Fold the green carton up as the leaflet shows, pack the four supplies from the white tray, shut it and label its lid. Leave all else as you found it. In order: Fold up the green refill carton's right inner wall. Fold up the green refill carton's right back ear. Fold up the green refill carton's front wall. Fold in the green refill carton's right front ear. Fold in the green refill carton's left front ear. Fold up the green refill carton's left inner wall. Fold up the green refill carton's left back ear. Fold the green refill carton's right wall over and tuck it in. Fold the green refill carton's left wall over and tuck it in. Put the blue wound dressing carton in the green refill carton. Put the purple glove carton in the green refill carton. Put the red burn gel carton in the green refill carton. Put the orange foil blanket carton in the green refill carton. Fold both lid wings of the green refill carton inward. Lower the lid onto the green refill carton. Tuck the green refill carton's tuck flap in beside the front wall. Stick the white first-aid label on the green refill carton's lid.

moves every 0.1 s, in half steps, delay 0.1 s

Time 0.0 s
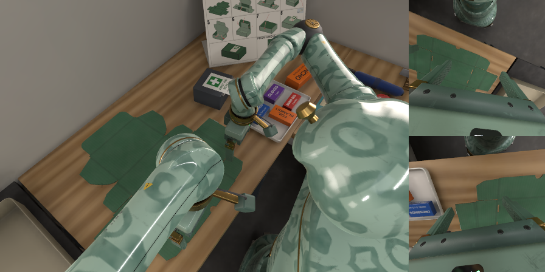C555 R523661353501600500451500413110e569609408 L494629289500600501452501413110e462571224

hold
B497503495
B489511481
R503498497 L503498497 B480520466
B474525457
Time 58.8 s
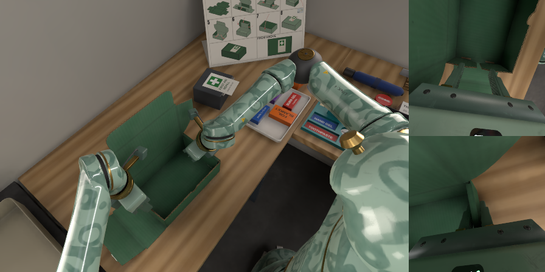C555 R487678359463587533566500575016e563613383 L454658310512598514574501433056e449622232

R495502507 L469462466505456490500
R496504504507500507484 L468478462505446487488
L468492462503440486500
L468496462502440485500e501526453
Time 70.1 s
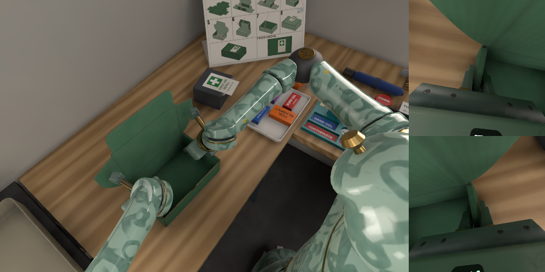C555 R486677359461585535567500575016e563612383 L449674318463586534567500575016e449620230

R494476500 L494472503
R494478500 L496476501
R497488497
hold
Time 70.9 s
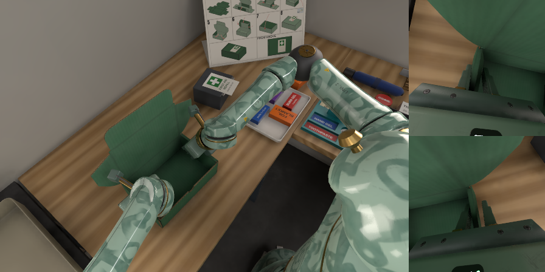C555 R485673359459584537567500575024e563610383 L448670318459584536566500575024e449618230

hold
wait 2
R503500500
L501500499
R503500500
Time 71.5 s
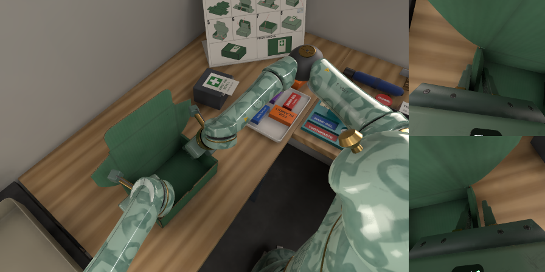C555 R486673359459584537566500575024e564610383 L448670318459584536566500575024e449618230

hold
hold
L501500499500500500511
hold
hold
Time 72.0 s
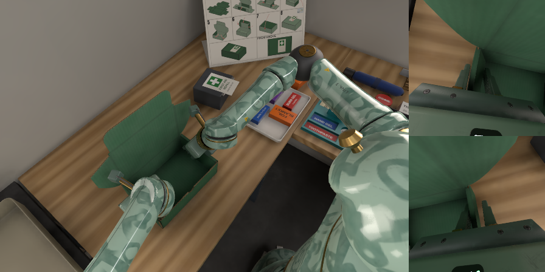C555 R486673359459584537566500575024e564611383 L448670318459584536566500575035e449618230

hold
L500502500
L498510504500502500500
L498518507
L501514507
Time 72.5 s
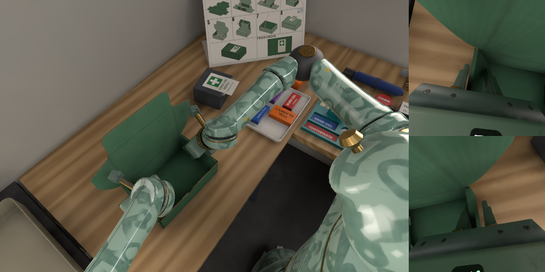C555 R486673359459584537566500575024e564611383 L448672319460584537567500574035e449619230

L505506506
L501502501
L495502494500500500487
L491500490
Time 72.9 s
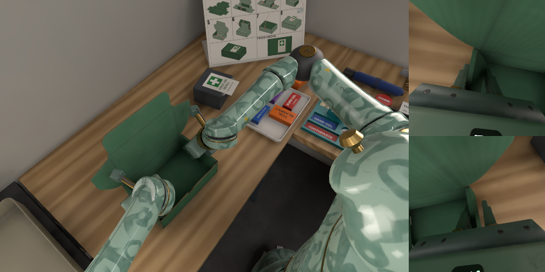C555 R486673360459584537567500575024e564611383 L448673319460584536567500574035e449619230

L491500490500500500490
L495496494501500501490
L497498497
L501508499
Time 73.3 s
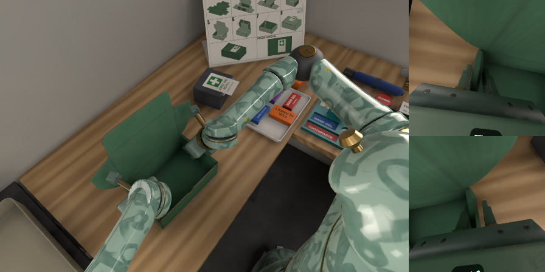C555 R486673359459584537566500575024e564611383 L446673318460584536567500574013e448620229

L501520499500500500495
L501528499
L501534499
L500532497
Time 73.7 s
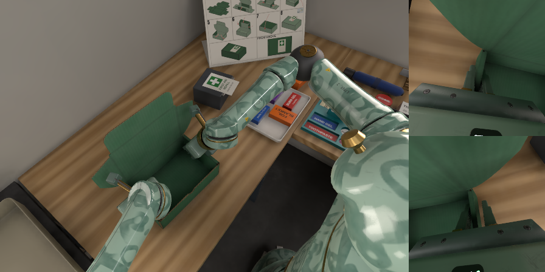C555 R486673359459584537567500575024e564611383 L447674318461584537567499574010e449621229

L499530499500500503506
L499526499
hold
hold
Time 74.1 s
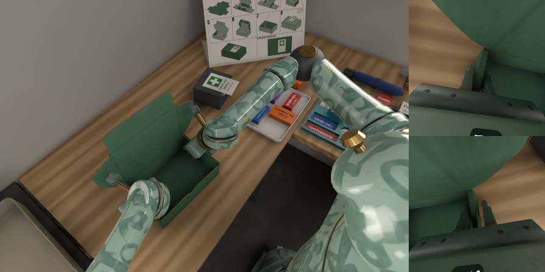C555 R486673359459584537567500575024e564611383 L447675318463586535567499574016e449621229

hold
L497530500
L497536500
L497540500
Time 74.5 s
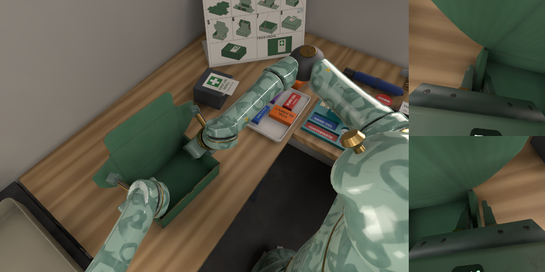C555 R486673359459584537566500575024e564611383 L447675318463586535567499574016e449621229

hold
hold
hold
L493526501
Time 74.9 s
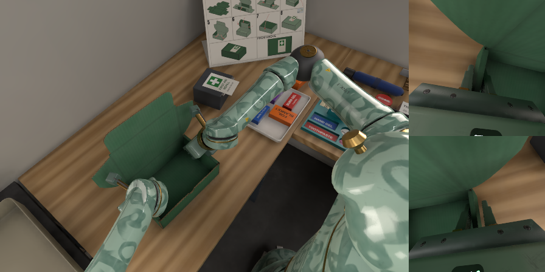C555 R486673359459584537567500575024e564611383 L447676318465588533568499574016e449621230

L493516501
L493506501
L494500503
L494500503
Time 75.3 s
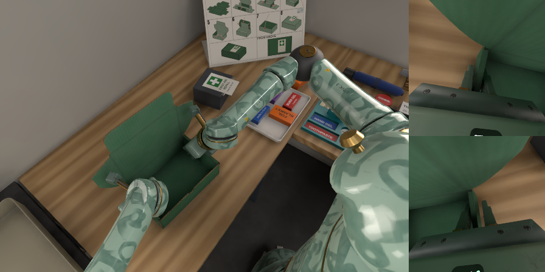C555 R486673360459584537567500575024e564611383 L447675318464587534567499574016e449621229

L496502501
hold
hold
R517464477493502493500 L500490500503502506508
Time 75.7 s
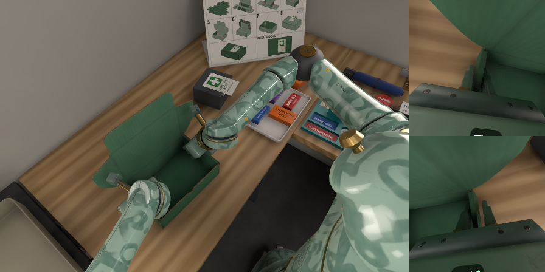C555 R486673359459584537567500575024e564610383 L447674318461585535567500574016e449621229

R536428456484506485500 L503468497501504504500
R553416457481504479500 L516436485497502497500
R568428476478502476500 L534416469491500490506
R580454505472500469500 L536406459492500491500
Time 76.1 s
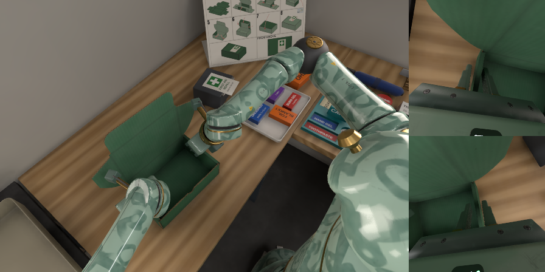C555 R494660353470591528568500573024e567601383 L449665315463586534568500573031e448613227

R586476530465500462500 L528404456497500494500
R589490544464500460500 L512414459506492486500
R590498551469500466540 L499428466514484474500
R590504554481498479540 L487444474520476460500e500504446
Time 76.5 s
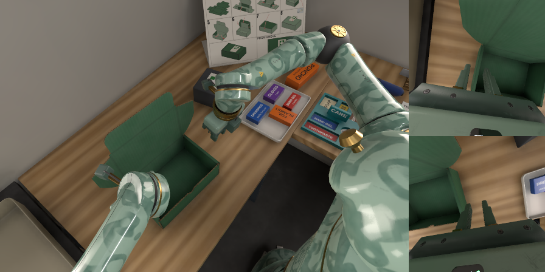C555 R512655359494600505569500573024e582600388 L454646307470589535566493575030e448606218

R591504555492496491538 L484454479523470452500e500516443
R591504555499494499500 L481458482522470447500
R591504555501494499500 L480460483521470446500
R591506555500494497500 L478462485518470446500
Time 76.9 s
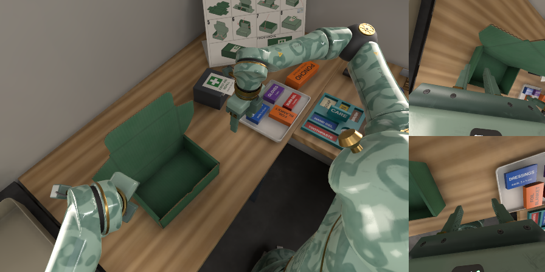C555 R531656371499600500566501575066e603602390 L450636302494589545541461582030e448610207

R591504555500494497500 L477462486517470444500
R591504555500494500500 L477462486514470444500
R591506555500496500500 L475462490510472442500
R591510555501496499500 L475462496508474441500
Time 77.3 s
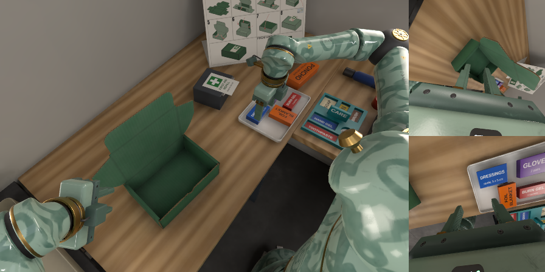C555 R547656381499600499563501577066e619605388 L445629300516582556507443582030e449613204

R585518555501494499500 L473464503506476441500
R570542544 L471464507504476439500
R552562531500496497500 L470466514503478441500
R529546517 L471468518500480441500
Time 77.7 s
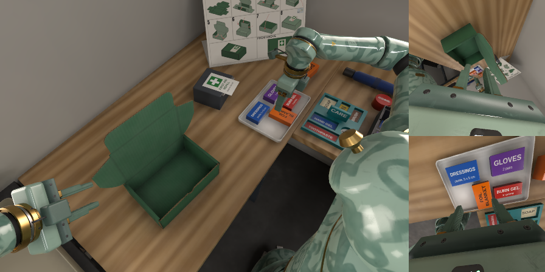C555 R564661392499600499561501579066e636612382 L440620300539566564467445577030e448615206

L472470523499484439500
L472472526497486438500
L470474527496488436500
R500500500 L472474528493490436500
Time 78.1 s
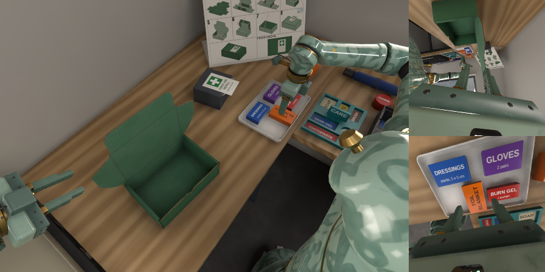C555 R568667394500600499560500580066e638614381 L433614304557545569437469572030e447616217

L475474526491492440500
L485484516495496464500
L494494505499498487500
hold
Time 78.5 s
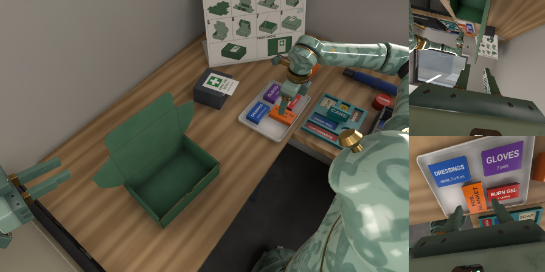C555 R568667394500600500560500580066e638613381 L428609309568523570428501569030e449614231

hold
R502522493
R501542489501502501496
R499548490
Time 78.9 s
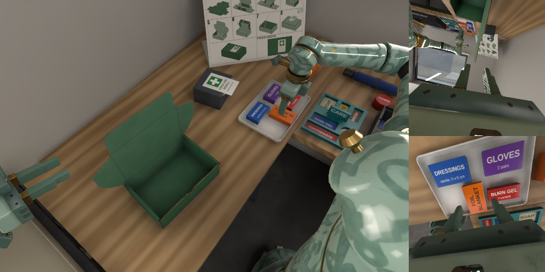C555 R568669393501600500560500580066e638614381 L428609309567522571428500569030e449614231

R500544494501500501495
R501536499
R503534500499500501496
R501536501
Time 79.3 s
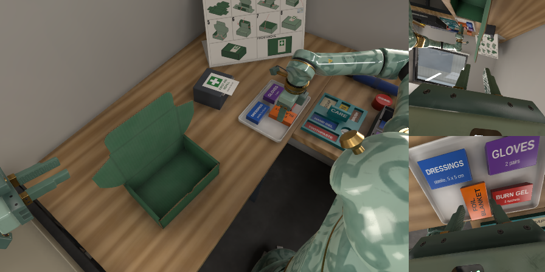C555 R567676392500600502560498580057e638614381 L428609309567522571428500569030e449614230

R503534503493500501496
hold
R504532504494498503496
hold
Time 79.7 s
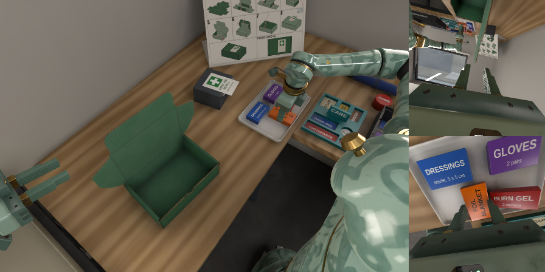C555 R567676392502600502561497579047e637614381 L428609308567522571428500569030e449614231

R506532503494500505496
hold
hold
hold
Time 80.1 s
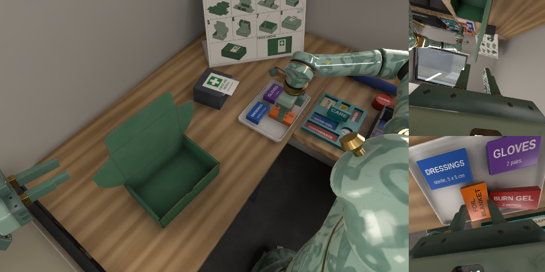C555 R567676392501600503561497580047e638615381 L428609308567522571428500569030e449614230

hold
hold
hold
hold
hold
hold
hold
hold
hold
hold
L501500507
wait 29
R504530502
R504518502
R503500500494498503500
R496460496494486503500
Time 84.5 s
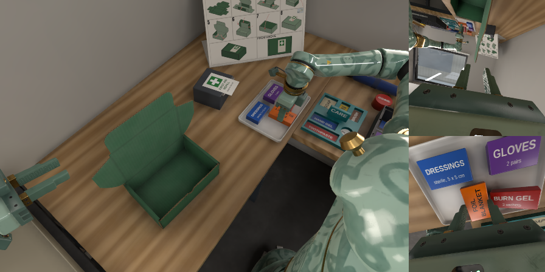C555 R567676392501600502560498580047e638615381 L428609309567522571428500569030e449614230

R485422487499474501496
R458416465500460500496
R432440449500450500496e435460530 Le500498500
R414466438500444500496
